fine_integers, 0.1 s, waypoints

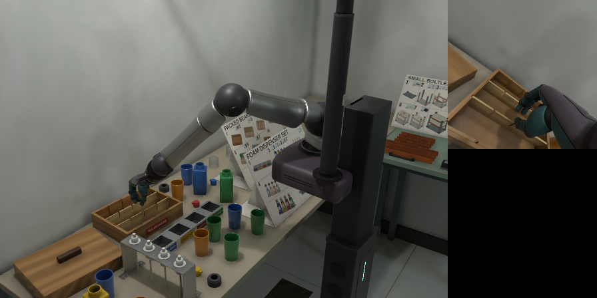R 559 394 112, 10 -3 -99, 99 0 10, 11, tips 15 34 124, 24 60 125, 7 60 126, -10 40 66, -21 40 58. Base. Camera -637 1313 1026, 59 -68 -43, -76 -65 0
55944,39401,11196,21556,21499,785,1115,1538,3398,12417,2370,6007,12530,675,6019,12562,-972,4029,6556,-2145,4000,5822,0,0,0

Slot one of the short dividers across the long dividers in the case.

55607,37974,15493,21588,21585,785,1105,1545,3417,12424,2373,5976,12537,668,5981,12558,-983,4022,6515,-2175,4002,5866,-14,-2,0
